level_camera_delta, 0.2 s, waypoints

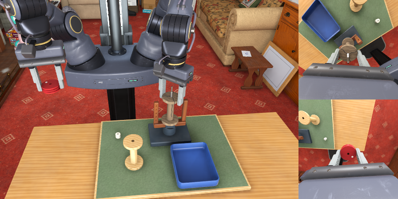R -277 384 584, 0 100 0, -97 0 -24, 47. L 70 462 631, 0 100 0, -81 0 59, 55. Base. Camera 642, 0 60 80, 100 0 0

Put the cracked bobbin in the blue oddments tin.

R500500500500500500490 L500491500500500500490 B500500500
